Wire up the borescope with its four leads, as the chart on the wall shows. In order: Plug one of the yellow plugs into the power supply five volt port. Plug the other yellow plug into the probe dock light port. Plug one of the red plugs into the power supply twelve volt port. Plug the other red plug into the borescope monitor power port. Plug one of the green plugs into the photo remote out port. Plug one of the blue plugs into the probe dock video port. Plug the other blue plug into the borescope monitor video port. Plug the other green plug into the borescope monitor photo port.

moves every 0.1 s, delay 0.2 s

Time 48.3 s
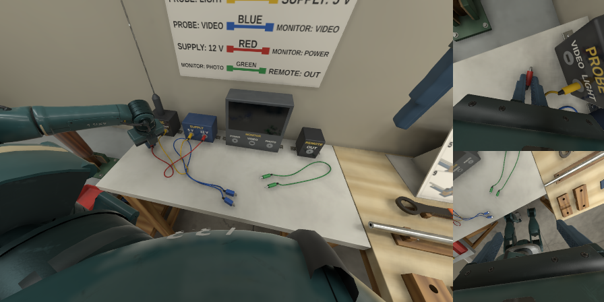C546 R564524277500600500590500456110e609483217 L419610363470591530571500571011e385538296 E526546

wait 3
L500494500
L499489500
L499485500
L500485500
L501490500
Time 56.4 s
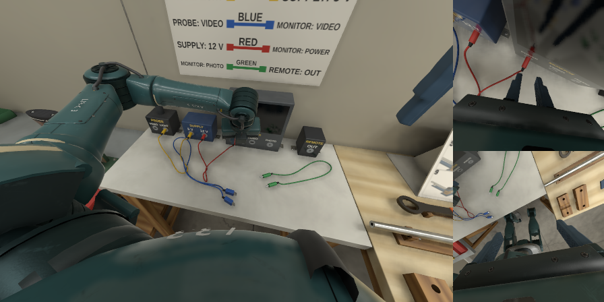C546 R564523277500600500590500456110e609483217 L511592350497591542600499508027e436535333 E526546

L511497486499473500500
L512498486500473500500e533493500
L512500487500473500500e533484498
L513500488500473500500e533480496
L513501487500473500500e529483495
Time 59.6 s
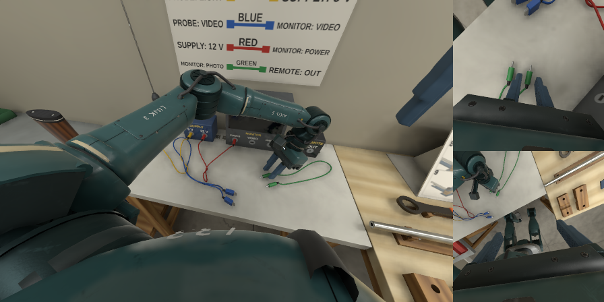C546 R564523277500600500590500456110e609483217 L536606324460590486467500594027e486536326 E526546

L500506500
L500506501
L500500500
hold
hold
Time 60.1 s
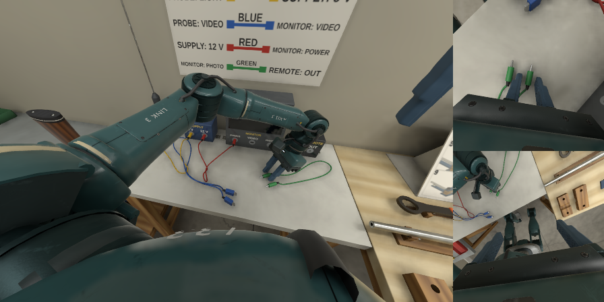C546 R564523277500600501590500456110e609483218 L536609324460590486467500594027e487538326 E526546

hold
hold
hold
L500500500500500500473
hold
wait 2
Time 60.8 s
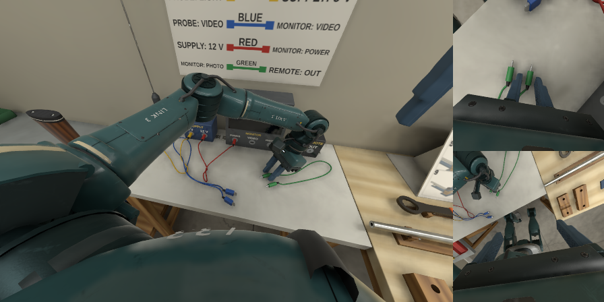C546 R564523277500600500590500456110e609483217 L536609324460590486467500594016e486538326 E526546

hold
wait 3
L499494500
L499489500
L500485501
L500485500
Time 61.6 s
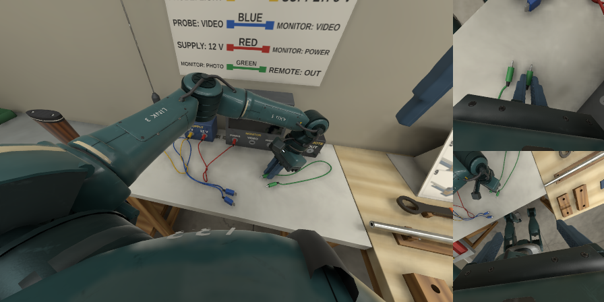C546 R564523277500600500590500456110e609483217 L536607324460590486467500594011e486536326 E526546

L500490500
L500496499
hold
hold
R509508499502500499473 L503487501500502500500
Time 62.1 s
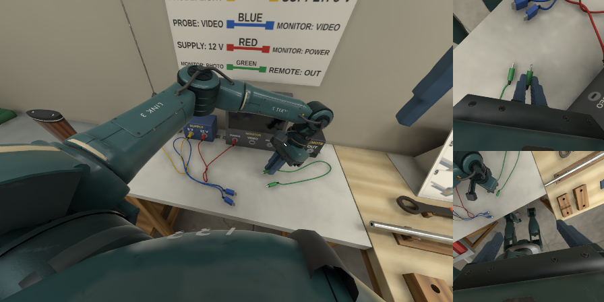C546 R564523277500600500590500456110e609483217 L535602324460590486467500594011e485534326 E526546

R520517498504500498460 L506474502500505500500
R532527496508500496460 L509469501501514500500
R540533495511500495460e524528470 L510471501501523500500e511478491
R544537494512500494460e525534464 L511473501500527500500e513475489
R545536495513500494460e523538464 L512474500500527501500e513473487
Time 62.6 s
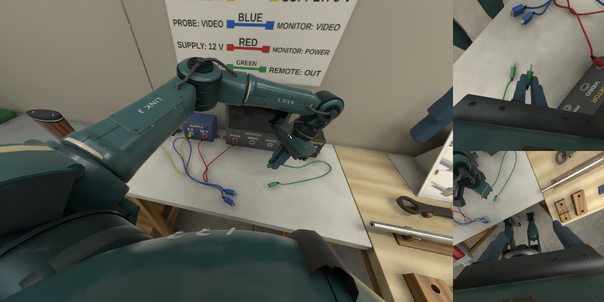C546 R572529276503600507590500456091e614488212 L538594324459591490476500597011e487529325 E526546

R541534496512500494460 L514477500500527501500e513476486
R535530496510500494464 L518479499500527500500e513483487
R526522497506500496500 L521483498500527500500
R517513498503500498500 L523486498501527500500
R508507499 L525492497501527500500
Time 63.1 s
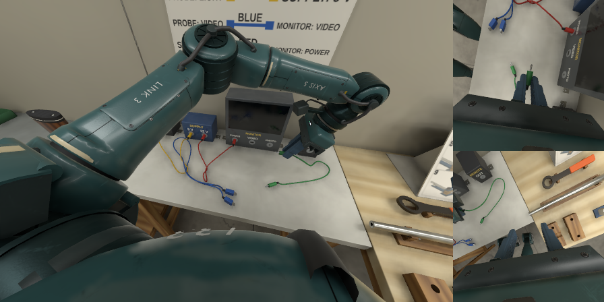C546 R594548273513595528590500456046e625508195 L545580324459591511526500597011e494517319 E526546

L527497496500527500500
L527501497500527500500
L527504498500527500500
L526509499500527500500
L524513501500528500500
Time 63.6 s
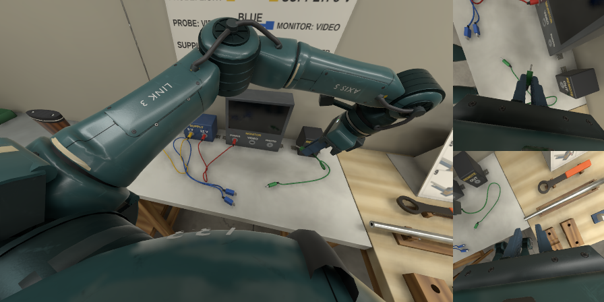C546 R599552273515594530590500456028e627513191 L560577323471590531573500569011e503516311 E526546

L520518504500528500500e502511502
L517521505500527500500e497513506
L513523508500527500500
L509524510500527500500
L507524511500527500500
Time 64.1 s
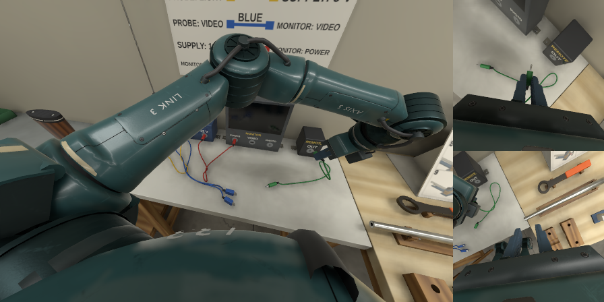C546 R599552273515594530590500456028e627513191 L570584324487591541596500530011e504520311 E526546

R500500500 L507523513500525499500
L508522518500519499500
L508520522500512500500
L506515520500506500500
L504509514
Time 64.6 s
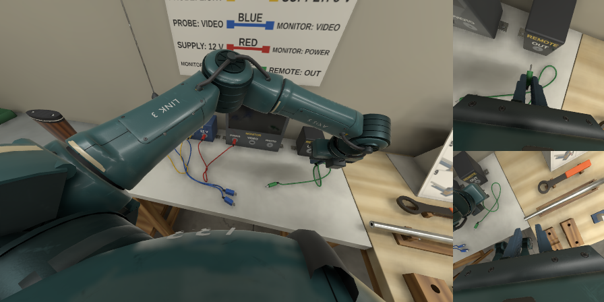C546 R599552273515594530590500456028e627513191 L575597331507590542599499485011e500526317 E526546

L502504507
L501501502
hold
hold
L500500501
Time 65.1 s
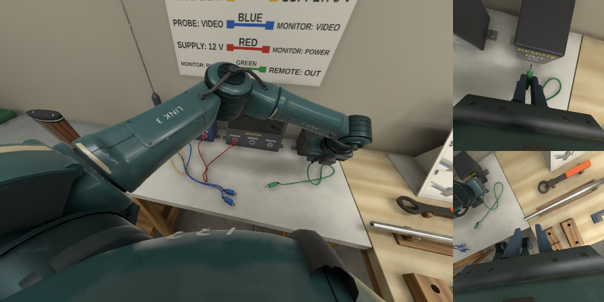C546 R599552273515594530590500456028e627513191 L577602337509590542598500479011e500531317 E526546

L501500503
L502500505
L502500505
L501500505
L501500506
L501500506
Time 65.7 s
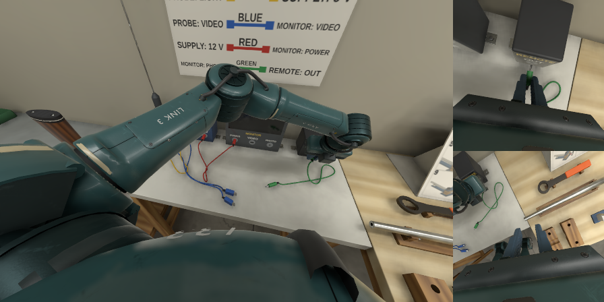C546 R599552273515594530590500456028e627513191 L577602340509590542598500479011e500531317 E526546

L501499506
L501499507
L501499508
L502499509
L502499510
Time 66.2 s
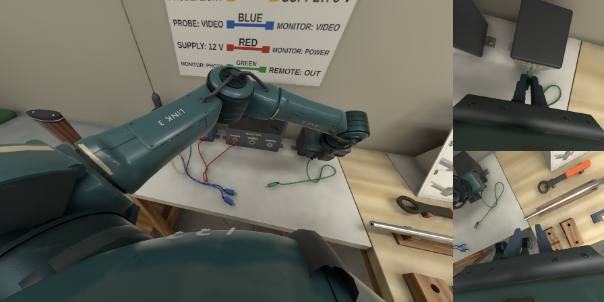C546 R599552273515594530590500456028e627513191 L578602342509591541598500479011e501532316 E526546

L500500500500500500500
L500500500501500499500
hold
hold
hold
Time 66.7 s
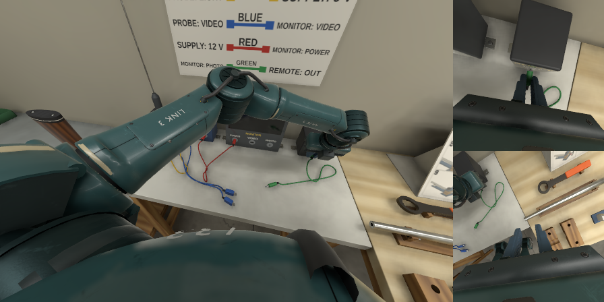C546 R599552273515594530590500456028e627513191 L578602342509591541598499479011e501532316 E526546

hold
L500499504501500500500
L501499508
L502499511
L502499514
L502499513
hold
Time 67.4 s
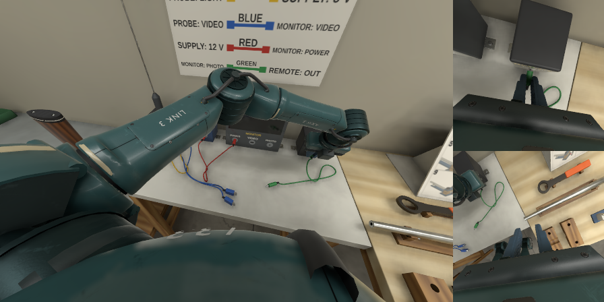C546 R599552273515594530590500456028e627513192 L578602343509591540598500479011e501533316 E526546

L500499504
L499499500
L499499499
L499499499
hold
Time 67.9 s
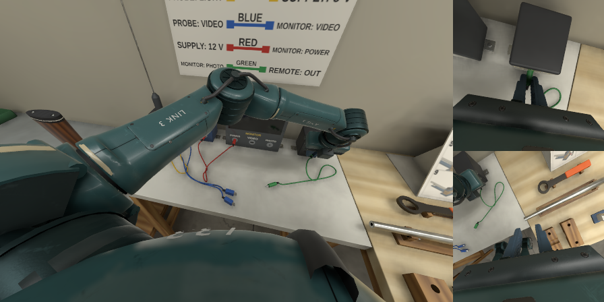C546 R599552273515594530590500456028e626513191 L578602343509591541598499479011e501532316 E526546

hold
L500500500500500500500
hold
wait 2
L500500500500500500516
hold
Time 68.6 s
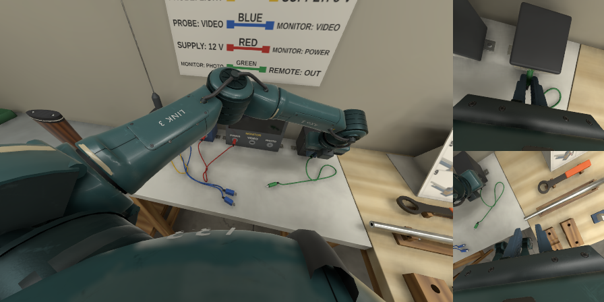C546 R599552273515594530590500456028e627513191 L578602343510591541598499479011e501532316 E526546

hold
L500500499
hold
hold
L495490495
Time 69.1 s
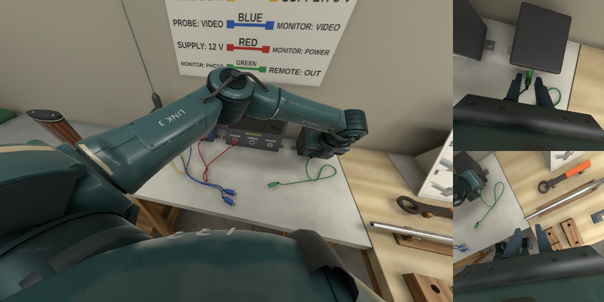C546 R599552273515594530590500456028e627513191 L578602343510591541598499479027e501532316 E526546

L488479491
L476469489500501501500
R498501501 L465467489500502501500
R489505504499502500500 L456468491499503501500
R477509508498505501500 L452471492498503501500
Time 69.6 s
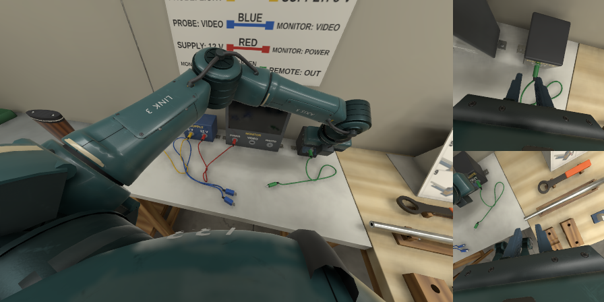C546 R599552273515594530590500456028e626512192 L569590339510591541597500478027e491522322 E526546

R463515513496512503500 L450473494498504501500
R454520517493519504497e484460557 L450475495498504501500
R449523519492524506500e476461567 L449476496498504501500
R447523520492526507500e472471567 L448477497498504501500
R447524519493526509500e470482563 L447478497498504502500
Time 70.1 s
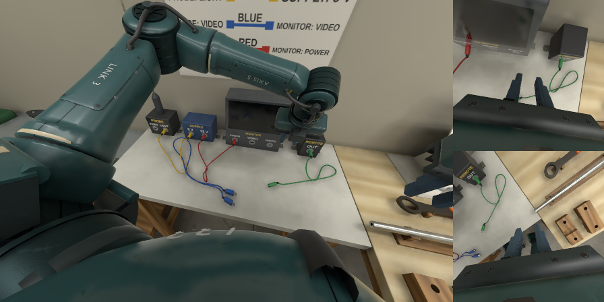C546 R582559279516597519578499438025e623501208 L546577335512591539596499471027e470512328 E526546

R447524519494526509500 L447479497498504502500
R447524520495526510500 L448479497499504501500
R447524520496527511500 L447480498499504501500
R448524520497527511500e472508542 L447481499498504501500
R448525520498526511497e471508537 L446481499498504502500
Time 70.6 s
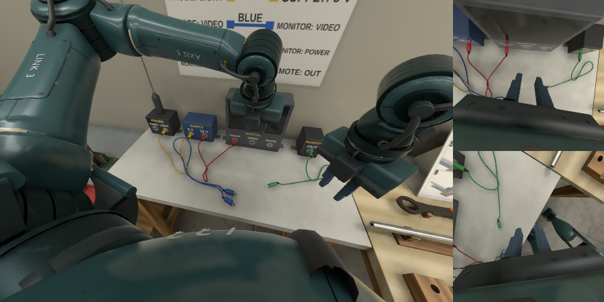C546 R551573290504600501536499407025e604493246 L515564334514592536593500463027e434507326 E526546

R448526520499526511500e472511534 L446481499498504502500
R448527520500527512500e473513531 L447482499499504501500
R449527520501527512500e472513528 L451484499499503501500
R450528520502525511500e469512525 L457486499499502501500
R456528518503520509500e467512523 L469490500499502501500
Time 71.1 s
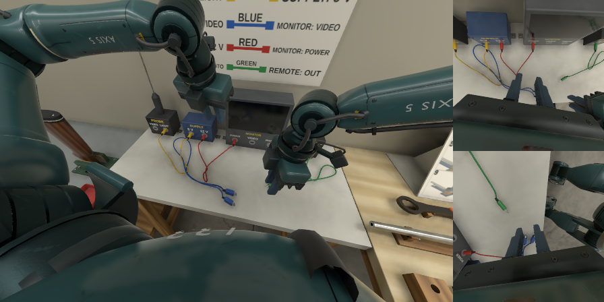C546 R526586299486599500493499400022e591497261 L490555333516593533590500457027e410512317 E526546

R463527516502514506500e469513520 L480493501
R476522511502508504500e477510514 L490497501
R487516507
R496508503 L500500500
hold
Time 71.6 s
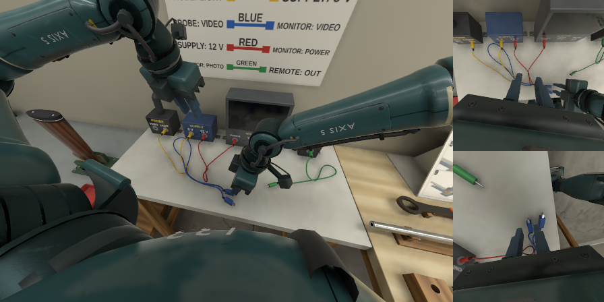C546 R507600307476597508467499406022e575504273 L478552333516594531589500455027e397519309 E526546

hold
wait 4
R500500501
hold
hold
hold
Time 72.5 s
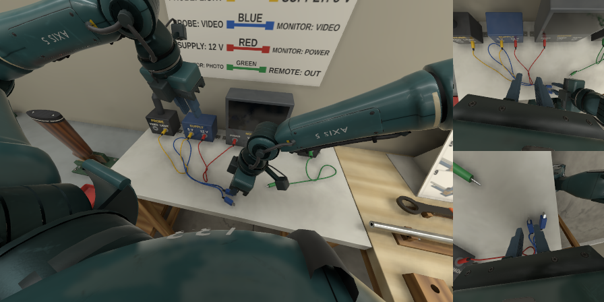C546 R506601307475597509467500406022e574505274 L478552333515594531589500455027e397519309 E526546

R500501499
R501503498
R502505498500501499500
R502505498500502499500
R501505498
R500506499
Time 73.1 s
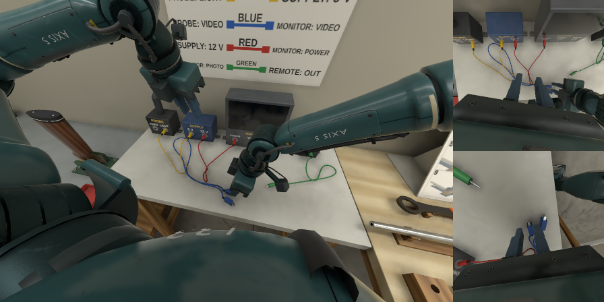C546 R507603307476597509465500406022e573505274 L478552333515594531589500455027e397519309 E526546

R500506500
R500506500
R500506500
R500506500
R500506500
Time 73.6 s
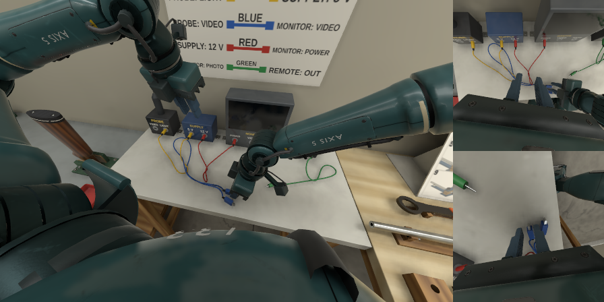C546 R507606306476597509465500406022e572506275 L478552333515594531589500455027e397519309 E526546

R500506500
R500506500
R500505500
R500505500
R500500500
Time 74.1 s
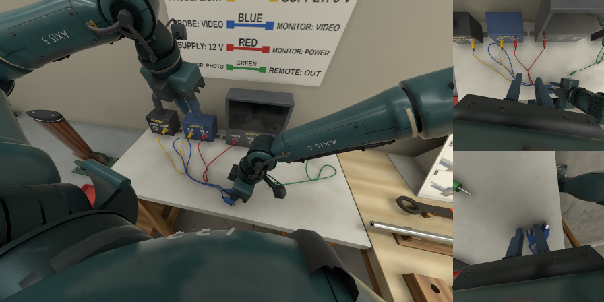C546 R507609306476597509465500406022e572508276 L478552333515594531589500455027e397519309 E526546

hold
hold
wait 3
R500500500500500500478
hold
hold
